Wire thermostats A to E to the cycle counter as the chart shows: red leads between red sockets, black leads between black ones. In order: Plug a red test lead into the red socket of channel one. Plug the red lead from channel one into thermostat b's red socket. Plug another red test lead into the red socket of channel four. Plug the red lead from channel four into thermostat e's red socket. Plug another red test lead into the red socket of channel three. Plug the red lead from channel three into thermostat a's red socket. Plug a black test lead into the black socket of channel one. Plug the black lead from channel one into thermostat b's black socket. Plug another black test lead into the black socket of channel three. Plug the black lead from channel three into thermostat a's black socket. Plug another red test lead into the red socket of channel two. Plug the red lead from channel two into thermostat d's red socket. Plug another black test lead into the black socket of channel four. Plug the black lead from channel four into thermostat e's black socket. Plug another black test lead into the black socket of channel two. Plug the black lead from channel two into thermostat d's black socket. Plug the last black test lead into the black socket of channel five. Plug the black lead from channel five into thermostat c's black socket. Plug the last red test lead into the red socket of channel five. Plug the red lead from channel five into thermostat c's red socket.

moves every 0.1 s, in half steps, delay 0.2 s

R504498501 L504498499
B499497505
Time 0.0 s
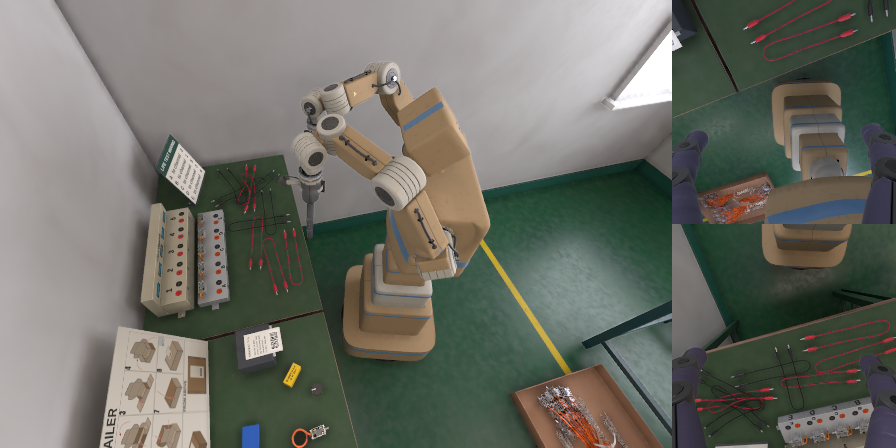C552 R489687463500600500493500400126t500426646i500574647e541622489 L488678397500600500507500600126t500575646i500426647e538618370

B496489519
R504498501 L503498503 B493479536
B490470550
B488465560
B487462565
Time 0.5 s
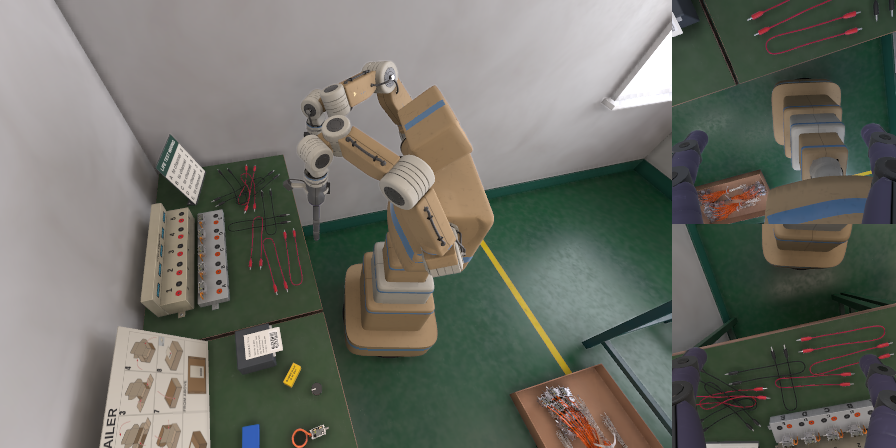C552 R489687461500600500500500400126t500426646i500574647e540622491 L493678396500600500500500600126t500575646i500426647e544618372

B488463563
B489466557
B492474543
B495484527
B498494511
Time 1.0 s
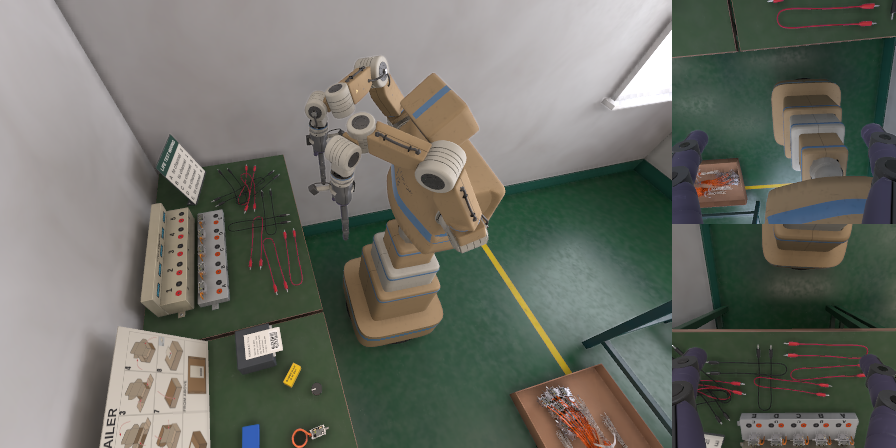C552 R491687458500600500523500403126t500426646i500574647e533622498 L509678396500600500477500597126t500575646i500426647e564618383

hold
hold
hold
hold
hold
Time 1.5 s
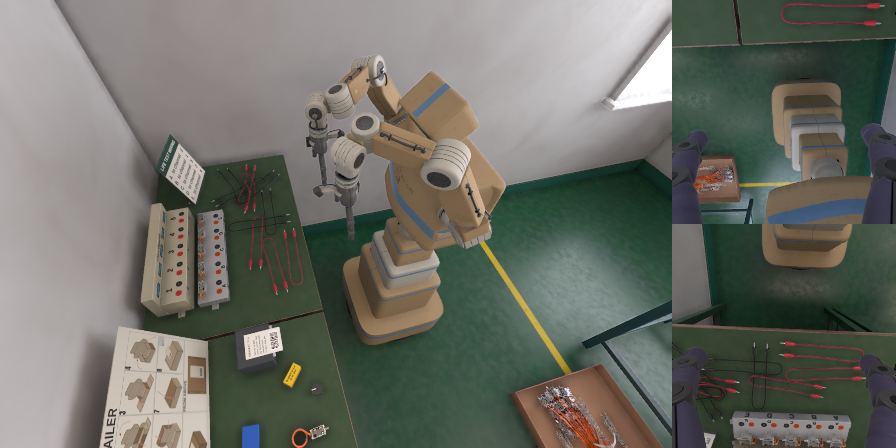C552 R491687457500600500526500403126t500426646i500574647e532622499 L511678395500600500474500597126t500575646i500426647e568618386

hold
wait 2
L502502501
L501510503501500498500
L497518503501500496500
L494528504502500494500
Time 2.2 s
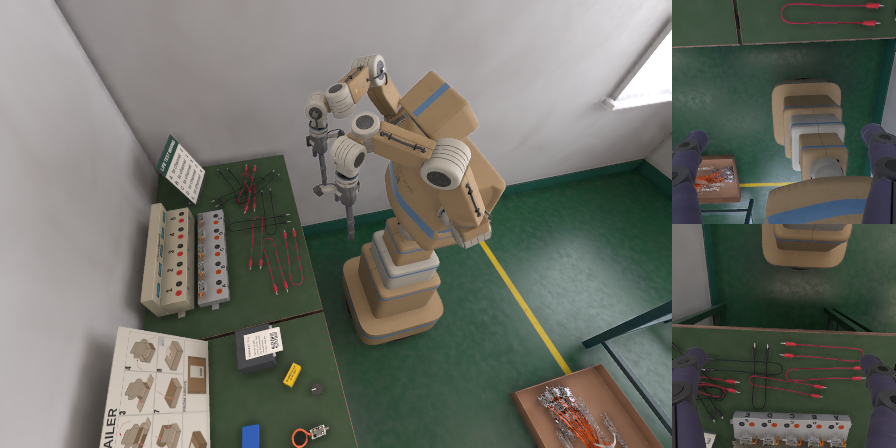C552 R491687457500600500526500403126t500426646i500574647e532622499 L511678395500600500474500597126t500575646i500426647e567618386

L492540506503498492500
L491550508503498491500
L491558510504500489500
L494570513504500487500
L495580515507498485500
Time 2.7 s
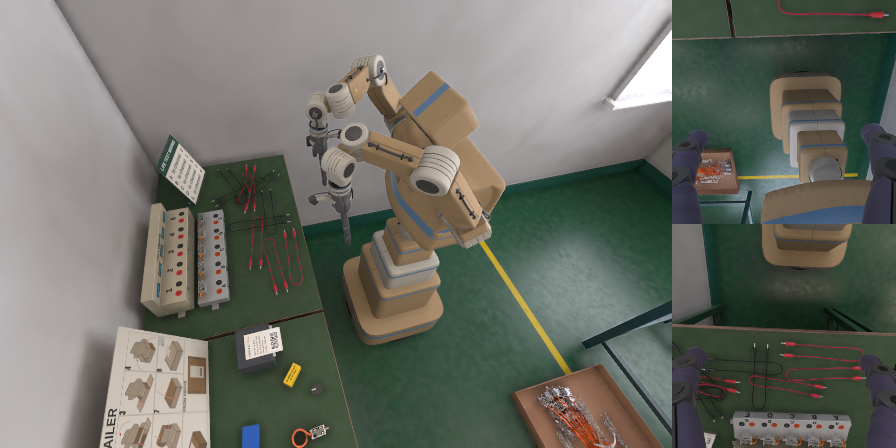C552 R491687457500600500526500403126t500426646i500574647e532622499 L509688397507600502473500596126t500575646i500426647e561622384

L496588520507496485500
L501596523508496484500
L508602528508494482500
L514612534511494480500
L523618539513492481500e447598481
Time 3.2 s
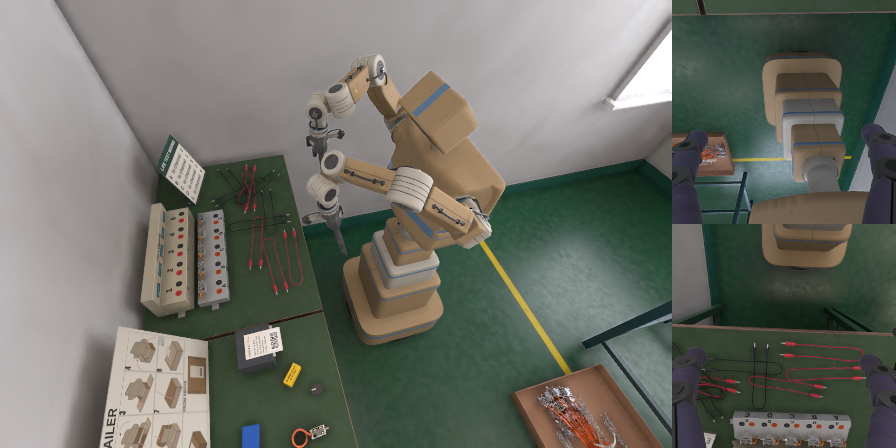C552 R491687457500600500526500403126t500426646i500574647e532622499 L507711401522597508472499596126t500575646i500426647e548635380

L534622545513490479500
L542624550513488479500
L553624557514486477500
L563624559513482475500
L568626550510476476500e495632484
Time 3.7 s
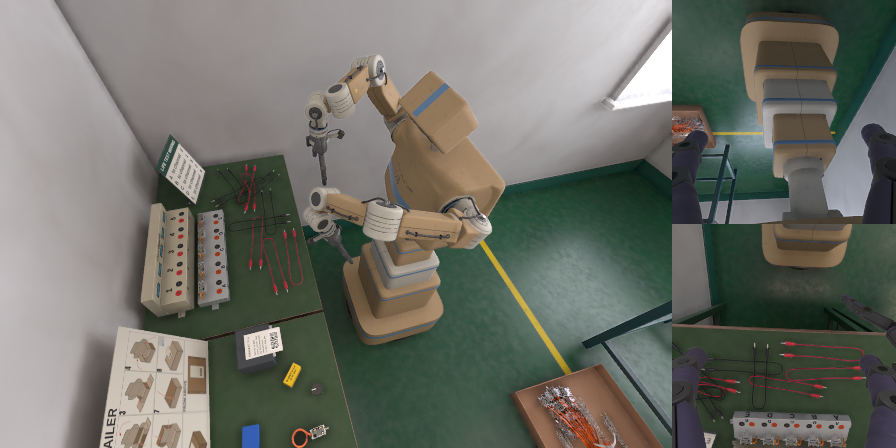C552 R491687457500600500526500403126t500426646i500574647e532622499 L514744413540590520463495593126t500575646i500426647e535661376

L570626530504472480500e508636471
L580632507496468480500e524636466
L591634492490466480500e539632464
L604632484486466479500e554628465
L621630479480466477500e569624468
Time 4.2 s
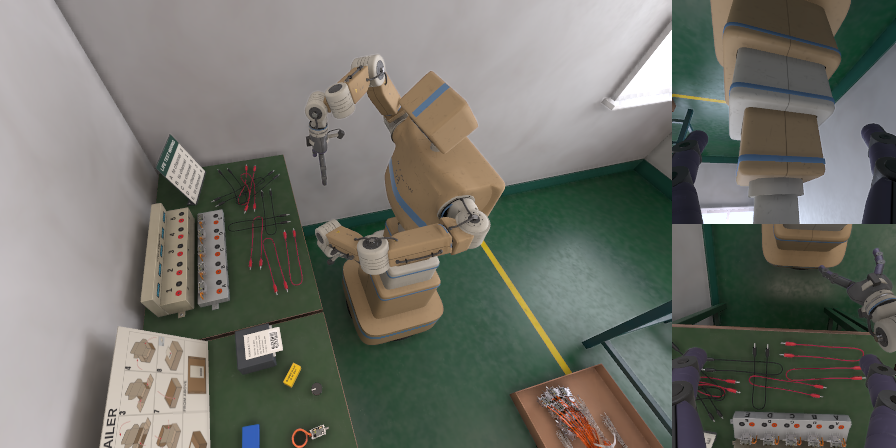C552 R491687457500600500526500403126t500426646i500574647e532622499 L533779423552578536442501582126t500575646i500426647e535696370

L636624478477466475500e581618472
L634610483477468482500e593606474
L602592498480468498500e602592471
L551574504480462515500e609576469
L502556494477456526500e607556468
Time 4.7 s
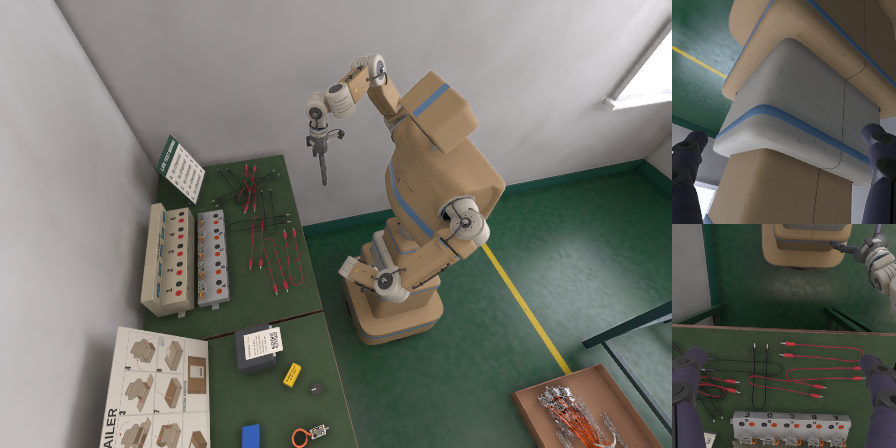C552 R491687457500600500526500403126t500426646i500574647e532622500 L564813419556573539423528558126t500575646i500426647e555728362

L485546476474454527500e608544473
L485538470480456523500e611538482
L496530473488460517500e608530493
L508528469491464514500e604522498
L519528454489468509500e601514502
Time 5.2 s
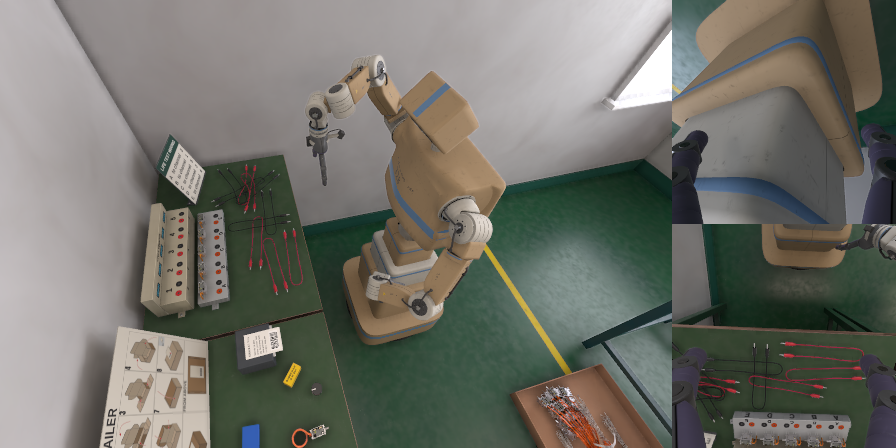C552 R491687457500600500526500403126t500426646i500574647e532622499 L568829415526588540404520518126t500575646i500426647e584743355

L532528435484470505500e598506503
L543526421480472502500e594498504
L554524413477476499500e590492502
L562520413478480497500e581488504
L569516424483484494500e573486507
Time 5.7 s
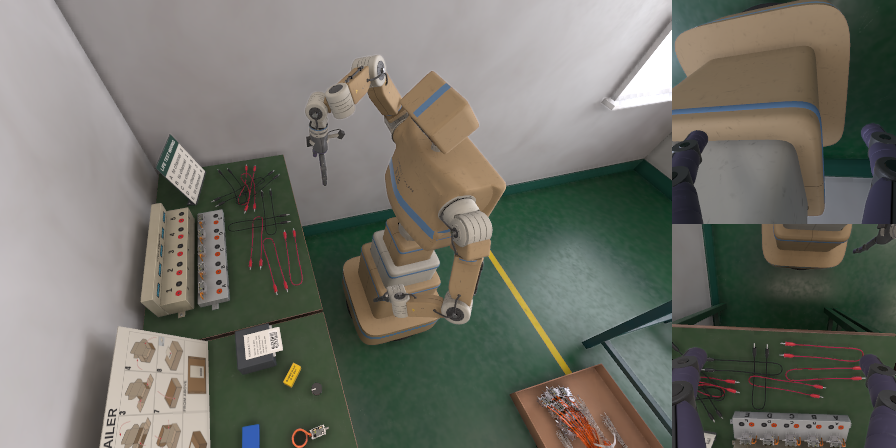C552 R491687457500600500526500403126t500426646i500574647e531622499 L574837399509594533402515486126t500575646i500426647e612746355

L569514445489488494500e563486512
L568514466496492499500e559486518
L564512483502494501500e553486519
L559512494504496501500e544488519
L551510498503496503500e538488519
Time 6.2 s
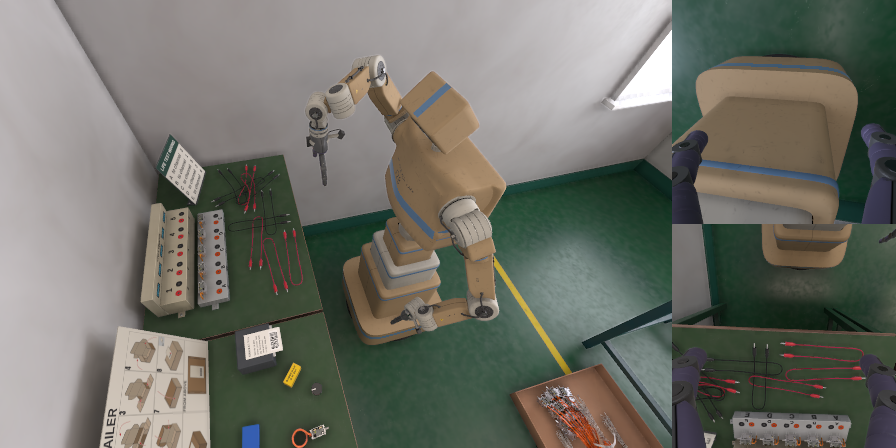C552 R491687457500600500526500403126t500426646i500574647e531622499 L592843380510597522406516471126t500575646i500426647e631742357

L543506497503498503500e533490515
L534504499503498503500e523492512
L525504500e518494510
L517500499499500502500e511494506
L508498501
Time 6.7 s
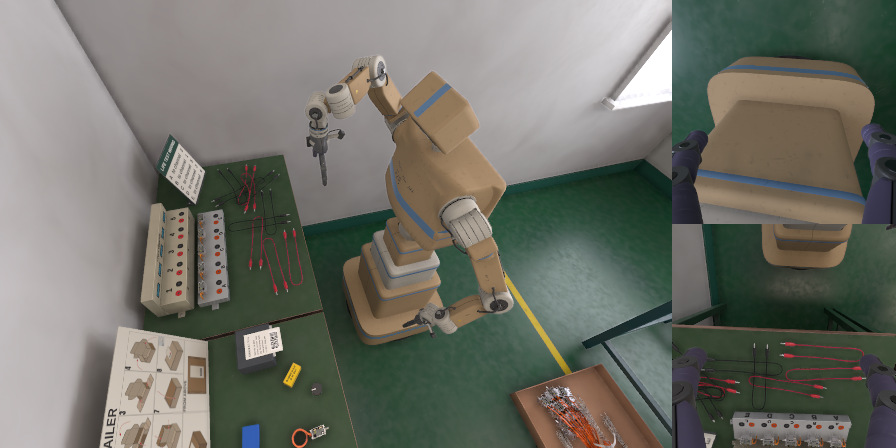C552 R491687457500600500526500403126t500426646i500574647e531623499 L605846379507596526406516468126t500575646i500426647e641739361

hold
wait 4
L501496503
hold
hold
R501502504500498500500t500501500i500499500
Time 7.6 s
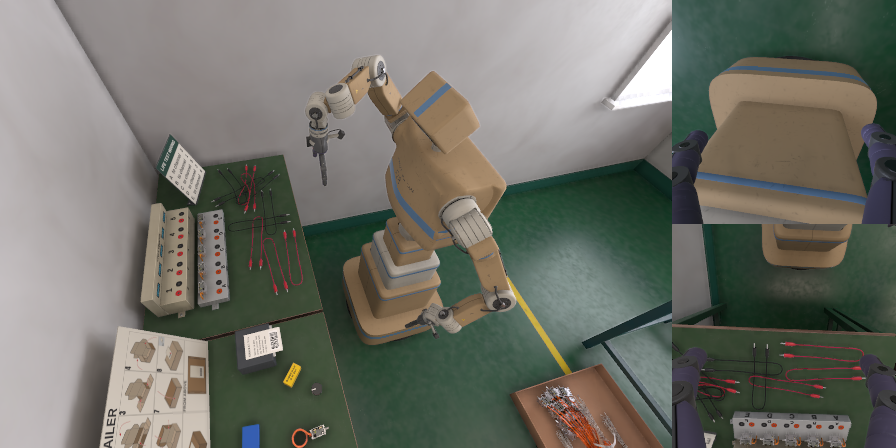C552 R491687457500600500526500403126t500426646i500574647e531622499 L607846379506596526406515468126t500575646i500426647e642738362

R501518509500492500500t500512500i500488500
R499540515500482500500
R496564520497472501500t500511499i500489499
R495580522496466501500t500507499i500490499
R496586524497464501500t500506500i500489500
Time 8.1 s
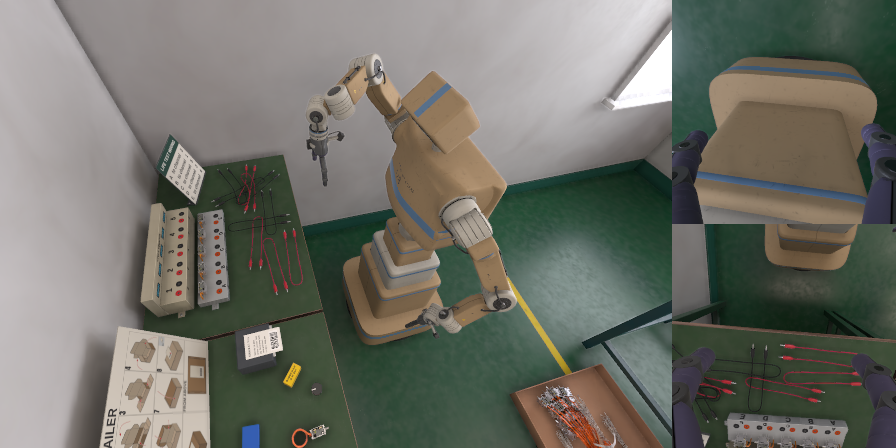C552 R491692459500600501532501405112t500435647i500564647e528623503 L607846379506596526406515468126t500575646i500426647e643738362

R496584524497462503500t500505500i500488500
R496580524497464503500t500506500i500488500
R496584526497462501500t500507500i500488500e468530525
R494582525497462501500t500508500i500488500
R496580524497462503500t500508500i500488500
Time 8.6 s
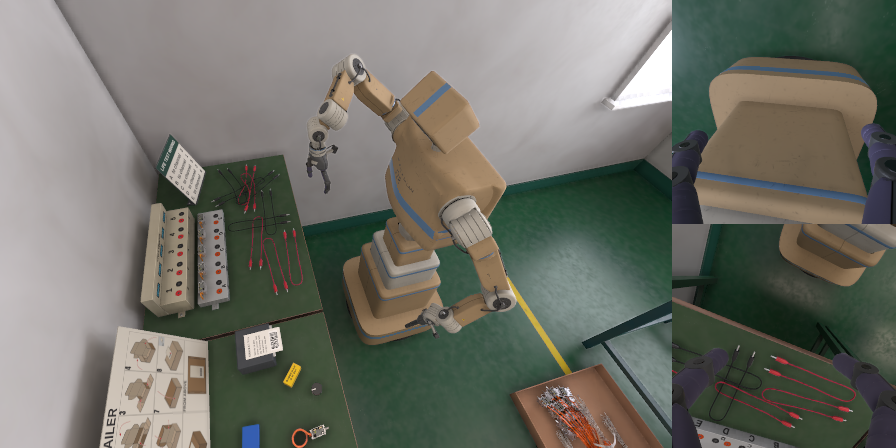C552 R489715464499600498562499421087t500445646i500548647e515631515 L607846379506596526406515468126t500575646i500426647e643738362

R496580524499464504500t500508500i500488500
R496582526499464504500t500508500i500488500
R495576522497468501500t500508500i500488500e468552515
R496566518497472501500t500511500i500488500e468556515
R498554514499480502500t500512500i500495500e473550512
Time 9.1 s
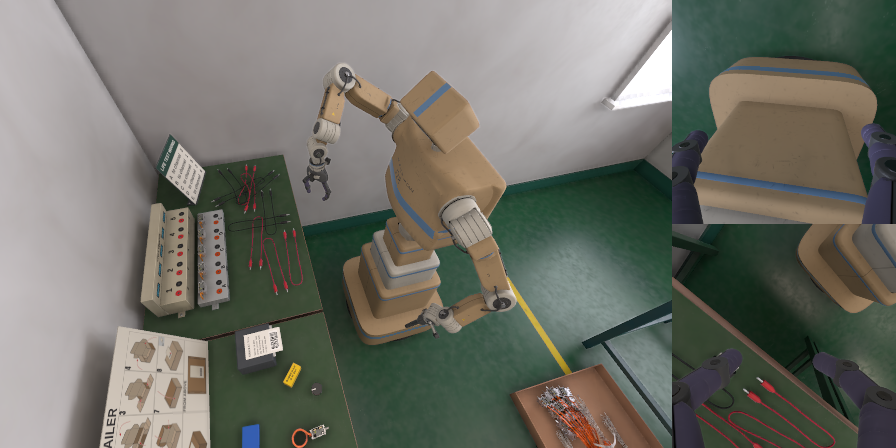C552 R487738470498600496585500448057t500457646i500531647e507641519 L607846379506596526406515468126t500575646i500426647e643738362

R501536509499488502500t500512500i500495500e484534505
R501518504t500512500i500497500
R501504503t500502500i500495499
Rt500509497i500483494 L502496501
Rt500503499i500496499
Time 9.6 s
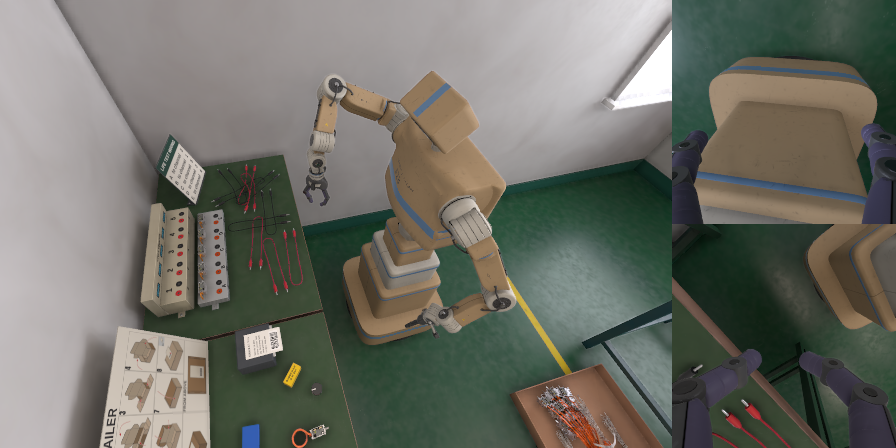C552 R487751473498600495593500462029t500474646i500520647e502652521 L607846379506596526406515468126t500575646i500426647e643738362

Rt500511497i500489496
Rt500501502i500508503
R501496503
R503494503t500497502i500509503
hold
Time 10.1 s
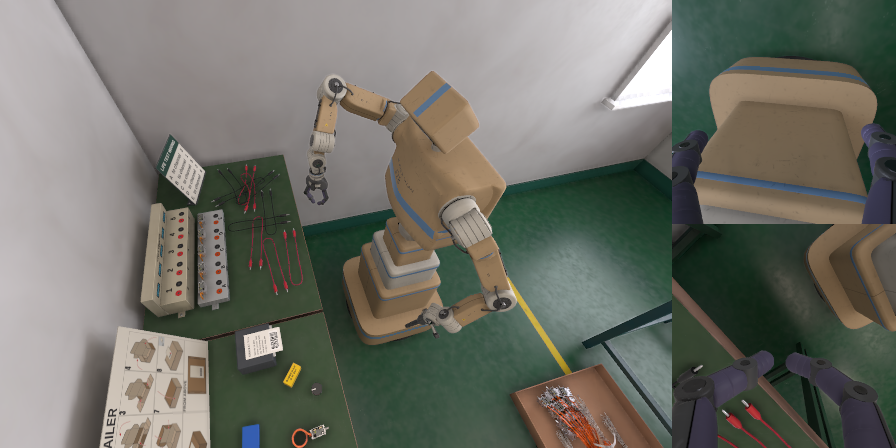C552 R487751473498600495592500462009t500484644i500509644e502652521 L607846379506596526406515468126t500575646i500426647e643738362

hold
hold
B501500503
B505499511
B510497523
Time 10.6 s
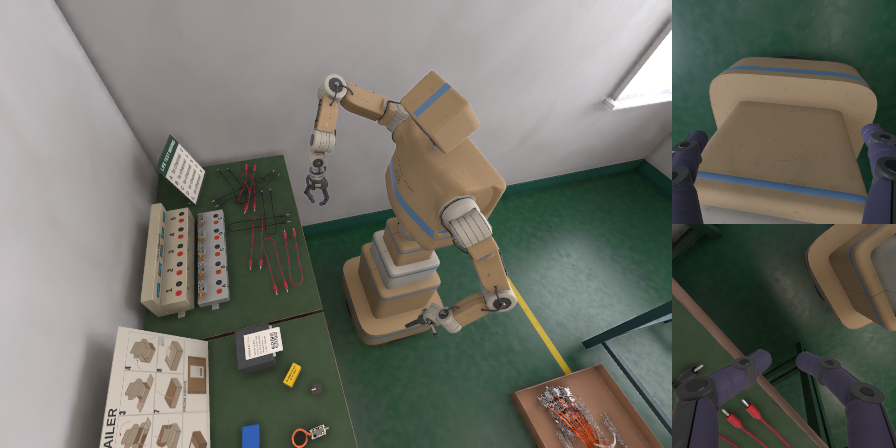C552 R487750473498600495593500462021t500481646i500518646e502652522 L607846379506596526406515468126t500575646i500426647e643738362

B516496536
B521495548
B526494557
B529494564
B532494570
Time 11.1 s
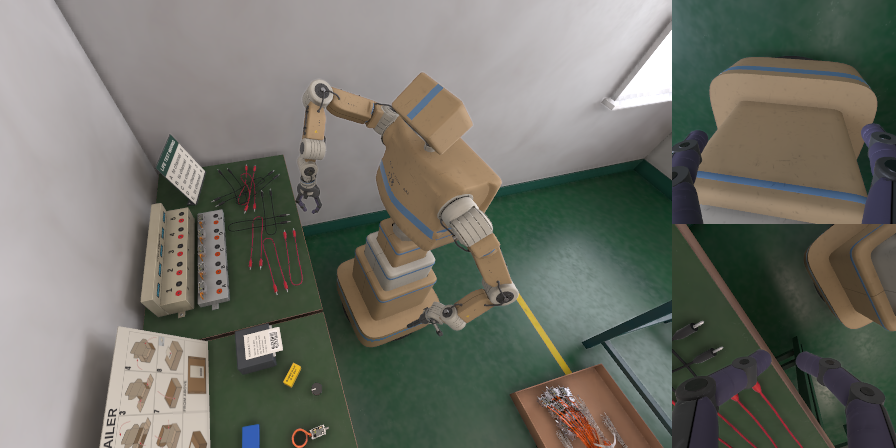C552 R477750459499600495597500474021t500481646i500518646e489652511 L609846381503596527411515457126t500575646i500426647e645738367

B534493575
B535493578
B534493577
B534493577
B531493570
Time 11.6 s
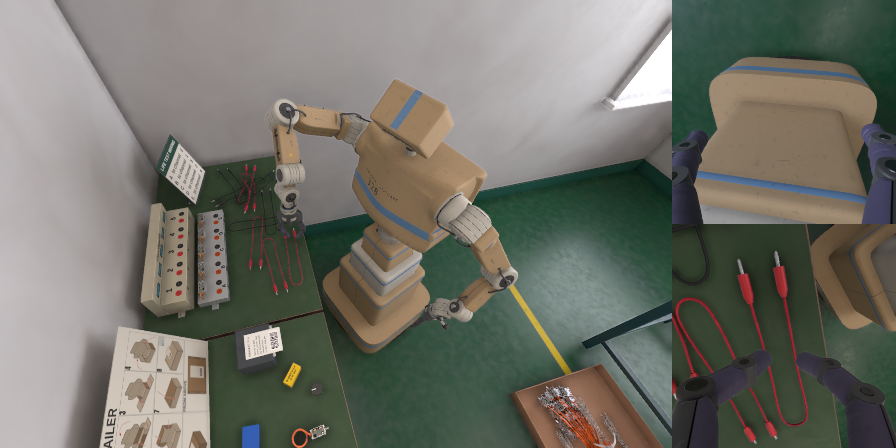C552 R463751425500600495600500501021t500481646i500518646e461652480 L611846385496596526426515434126t500575646i500426647e650738382

B529494564
B525495556
B521496547
B515496535
B510497524
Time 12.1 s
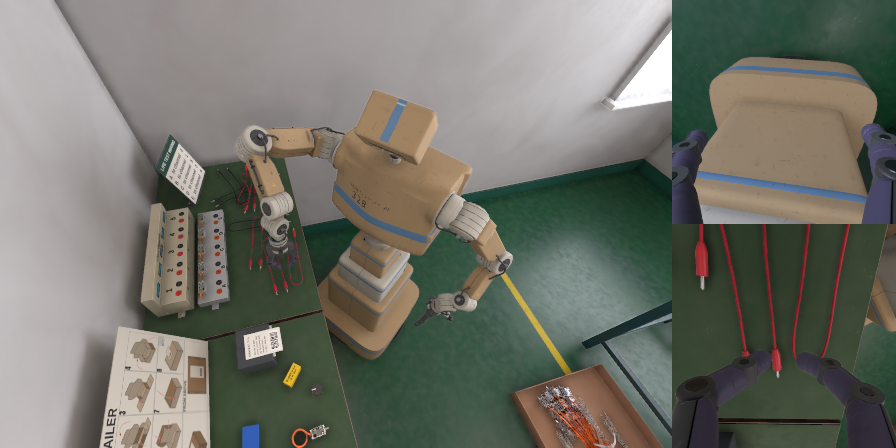C552 R459751393502600495597500525021t500481646i500518646e442652443 L612846390490596525444515418126t500575646i500426647e650738397

B505499510
hold
hold
hold
hold
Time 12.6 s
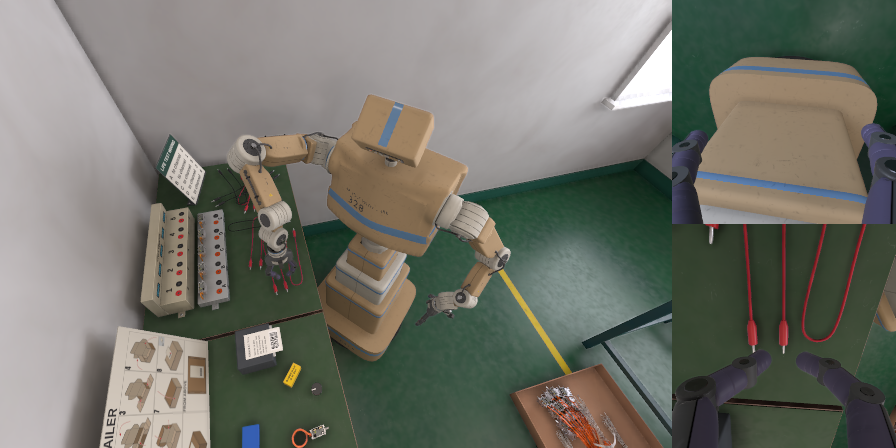C552 R459750385502600495595500531021t500481646i500518646e439651432 L612846391488596524449515415126t500575646i500426647e650738401

R503512492500498500500
R507524485500496500500
R508532484500496500500
R507532485498496499500
R503534491
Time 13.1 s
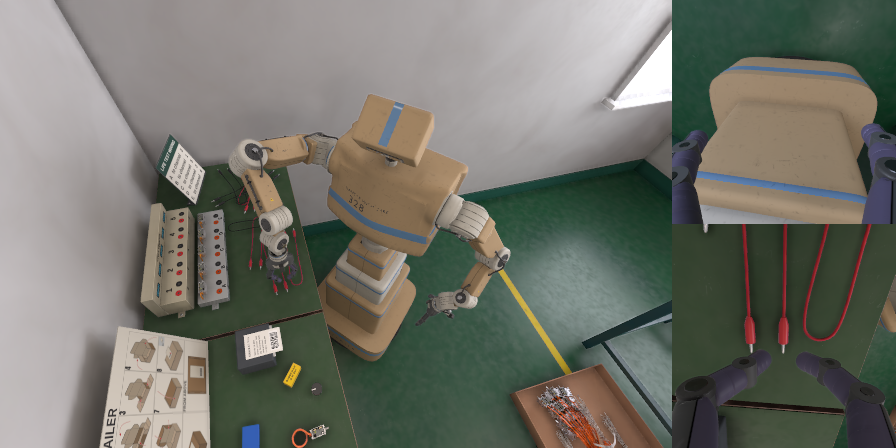C552 R460754382502600495595500532021t500481646i500518646e440654429 L612846391488596524449515415126t500575646i500426647e650738401

R501536496499498502500
R502532501e495536490
R501526503
R499518504
R499512502
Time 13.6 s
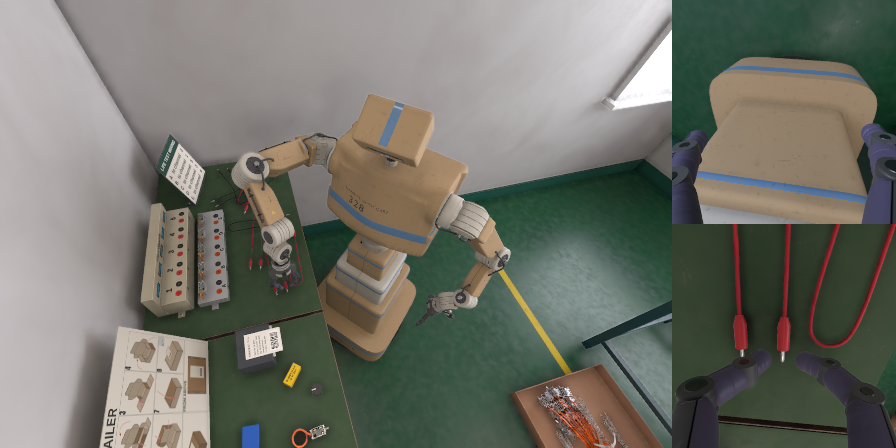C552 R461764380502600495594500534021t500481646i500518646e441662425 L612846391488596524449515415126t500575646i500426647e650738401

R499504504
R497500508
R495498515
R493498521
R492498525
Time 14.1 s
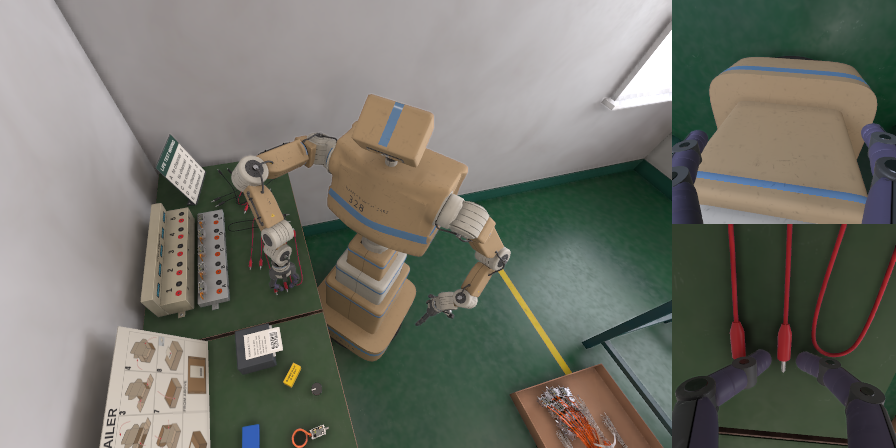C552 R460766381501600495594500534021t500481646i500518646e440665425 L612846391488596524449515415126t500575646i500426647e650738401

R492498523
R496502513
R499504502
hold
R502500501
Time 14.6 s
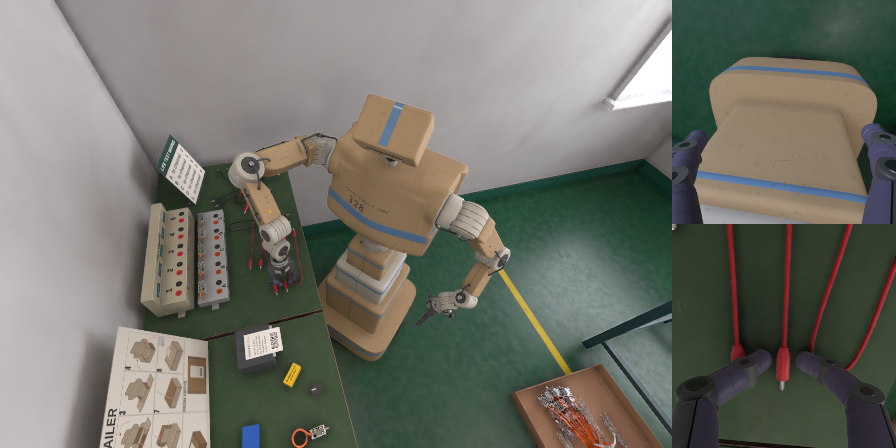C552 R459767385501600495594500534021t500481646i500518646e437664428 L612846391488596524449515415126t500575646i500426647e650738401

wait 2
R499504502i500501500
R499506502
hold
R501506503i500501501
hold
Rt500499501
Rt500504501i500497501
hold
Rt500505500i500496500
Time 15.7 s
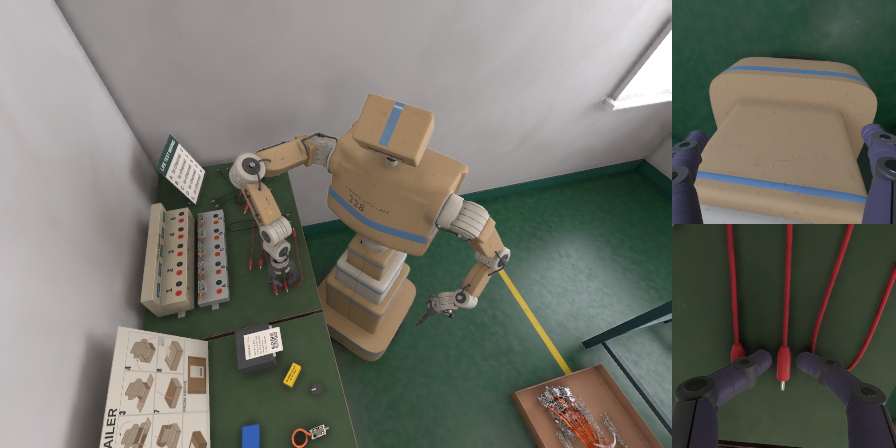C552 R459767385501600495594501534021t500481646i500518646e437665427 L612846391488596524449515415126t500575646i500426647e650738401

Rt500507500i500494500
Rt500507499
Rt500507499i500494500
R505508504t500508499i500494500
Ri500494500
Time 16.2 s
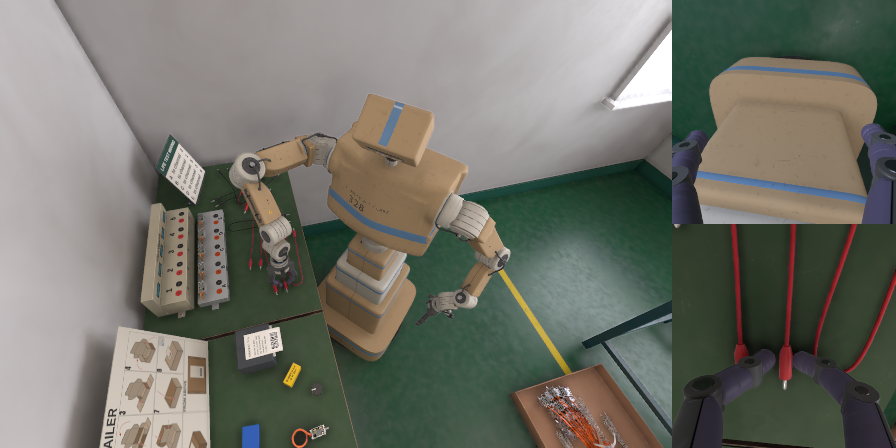C552 R458767385500600495594501534014t500484647i500515647e437665427 L612846391488596524449515415126t500575646i500426647e650738401

Rt500508499i500493499
Rt500503499i500497499
Rt500513494i500484492
Rt500522488i500471483
Rt500528483i500463475
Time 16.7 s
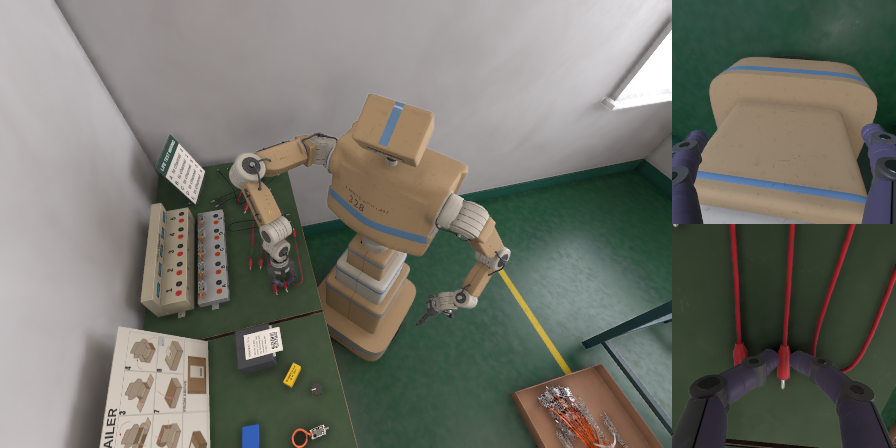C552 R458767385501600495594501534008t500488647i500512647e437664427 L612846391488596524449515415126t500575646i500426647e650738401

Rt500527484i500464477
Rt500526485
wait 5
R505504504
R505496504
R504486506
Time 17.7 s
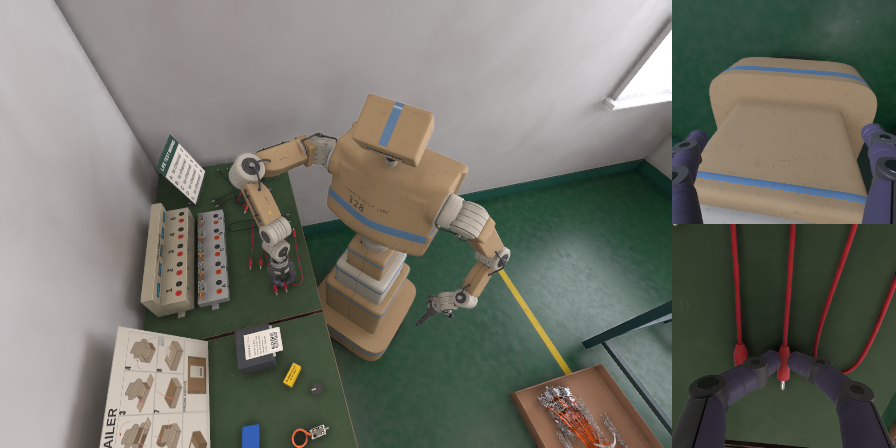C552 R458767385501600495594501534004t500490645i500510646e437665427 L612846391488596524449515415126t500575646i500426647e650738401

R498470506499496504500
R491458501497492508500t500517490i500471481
R494466500500494506500t500518490i500470481
R499484502t500498503i500499502
Rt500498503
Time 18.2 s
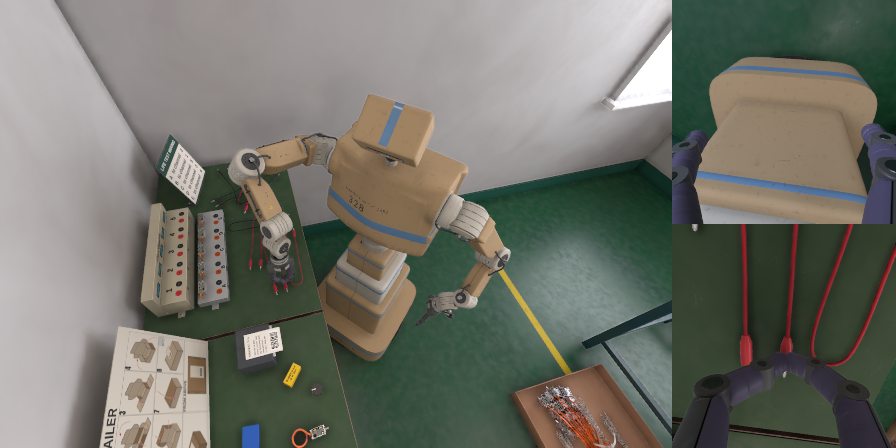C552 R458761385499600494593504537000t500496643i500505644e437660429 L612846391488596524449515415126t500575646i500426647e650738401

Rt500500502
R499494502t500503498i500493496
R501476503499502497500t500499498i500497497
R503460503499504496500t500492500i500505499
R505456504502504494500t500488501i500511500
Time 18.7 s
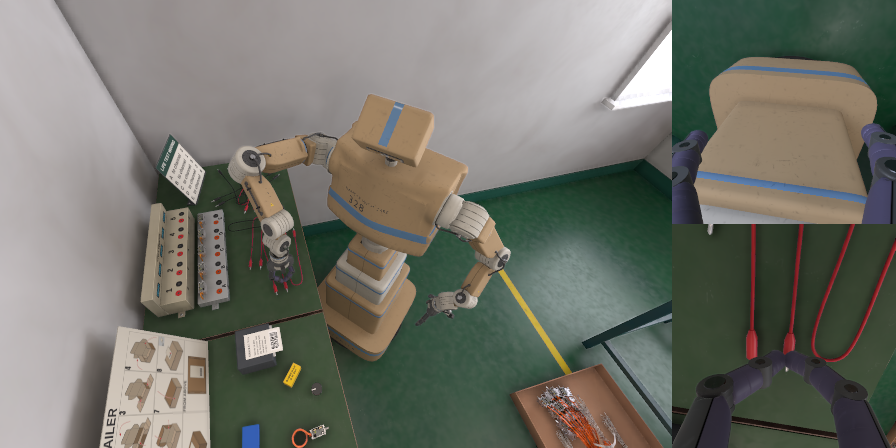C552 R458759385497600494592504538000t500494646i500507647e438659429 L612846391488596524449515415126t500575646i500426647e650738401

R505466504502504494500i500511501
R503494503501504496500i500508501
R501514503t500498500
R499514502
hold
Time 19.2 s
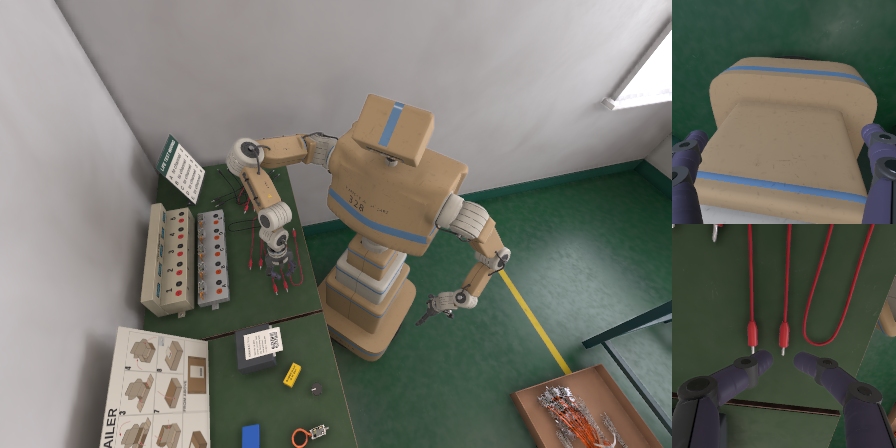C552 R459752385501600495594500534019t500482646i500517646e437655432 L612846391488596524449515415126t500575646i500426647e650738401

hold
hold
R503514492e508506488
R508530484
R507536485
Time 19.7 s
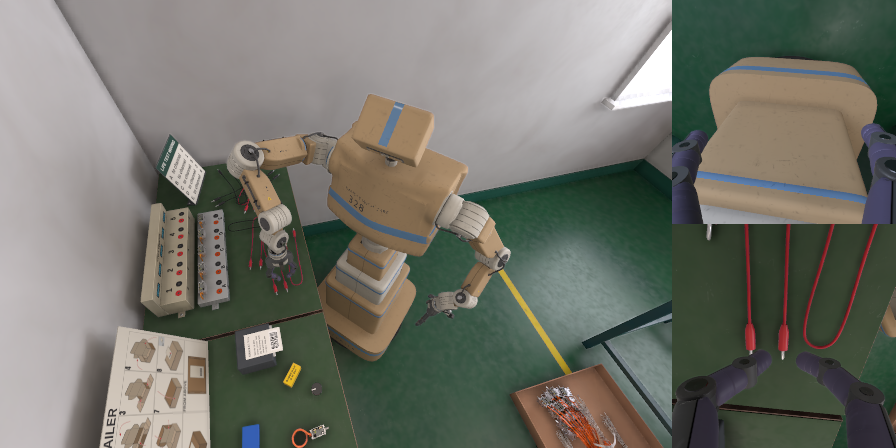C552 R459754385502600495594500534020t500481646i500518647e437656431 L612846391488596524449515415126t500575646i500426647e650738401

R503536491498502499500
R501534496
R502530501
R501522503
R499512502
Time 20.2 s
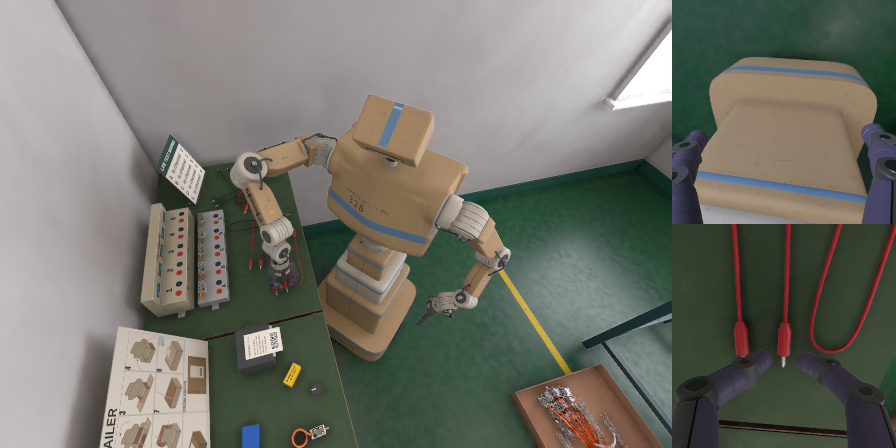C552 R460764381502600495594500533020t500481646i500518647e439663426 L612846391488596524449515415126t500575646i500426647e650738401

R499504504
R498500506
R496500511
R494500517
R493498521i500501500
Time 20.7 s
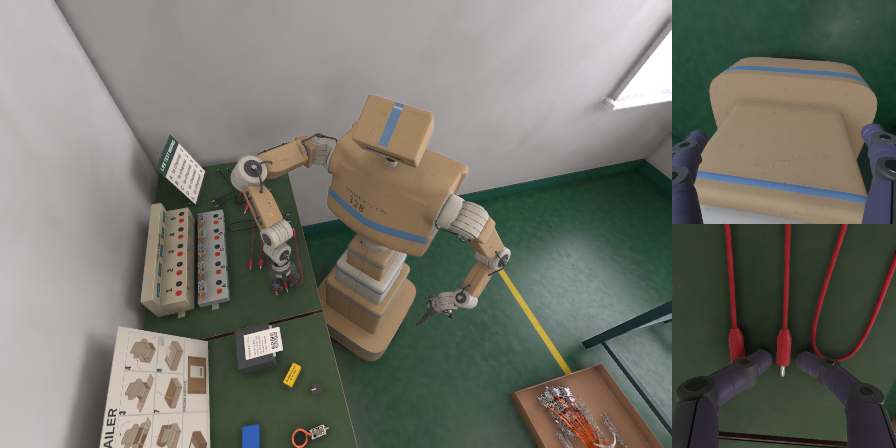C552 R460767382502600495594500533020t500481646i500518647e439665426 L612846391488596524449515415126t500575646i500426647e650738401

R494500519t500499500
hold
R501502503i500501500
R502504501
hold
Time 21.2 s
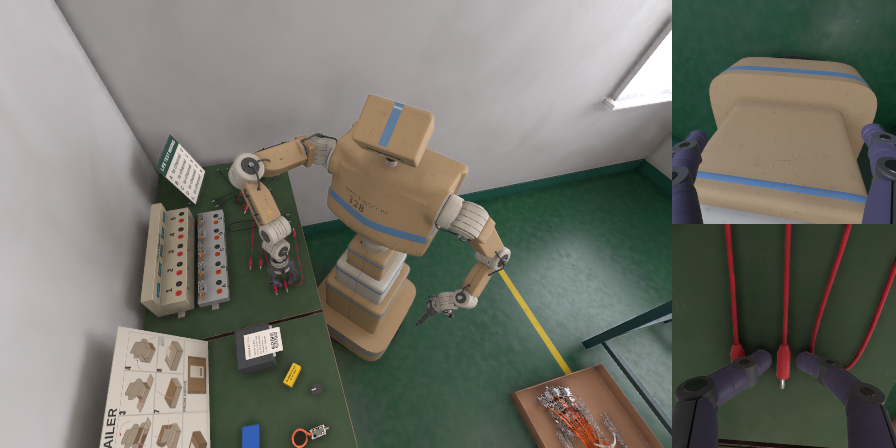C552 R459767385502600494594500533021t500481646i500518646e436665428 L612846391488596524449515415126t500575646i500426647e650738401

Ri500502501
hold
Rt500504501i500497501
hold
Rt500504500i500496500
R502506501t500506500i500494500
Rt500507499
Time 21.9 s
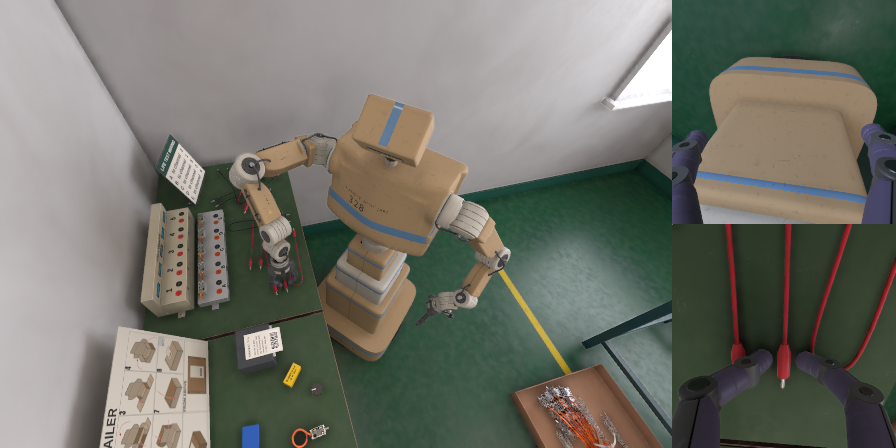C552 R459767385501600495594500533020t500482647i500518647e437665428 L612846391488596524449515415126t500575646i500426647e650738401

hold
Rt500507499i500494499
Rt500507499i500494499
Rt500507499i500494499
Rt500503499i500499500
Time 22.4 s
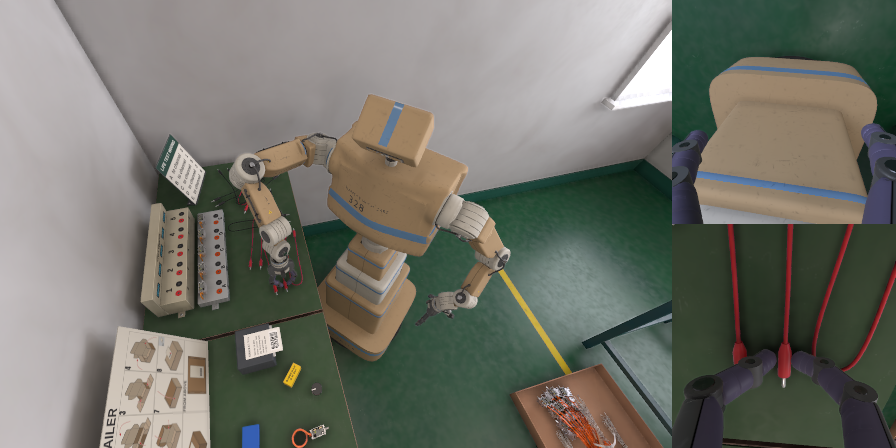C552 R459767385501600495594501533010t500486647i500513647e437665428 L612846391488596524449515415126t500575646i500426647e650738401

Rt500511495i500486494
Rt500521489i500473484
Rt500528484i500464476
Ri500466477
R503496505t500526486
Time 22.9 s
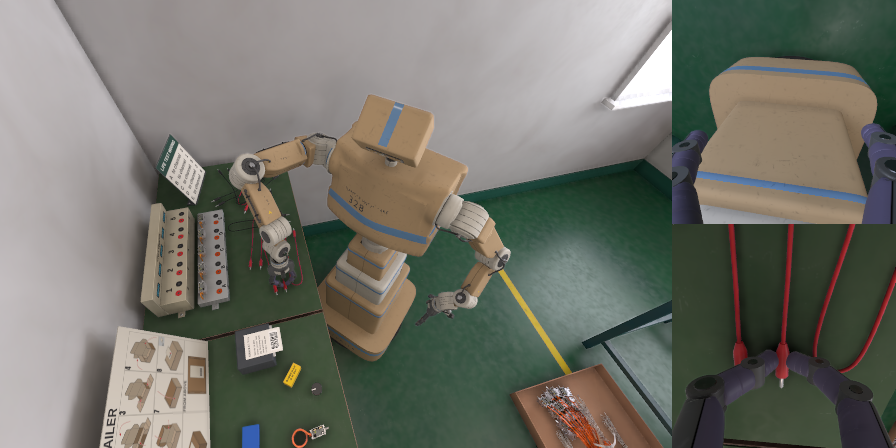C552 R459767384501600494594501533004t500488646i500509646e437665427 L612846391488596524449515415126t500575646i500426647e650738401

R503484505501498498500t500525486i500467478
R499464504501494504500i500469480
R493454502499492508500t500516491i500474483
R496464501498494506500t500517490i500472482
Rt500497503i500501503
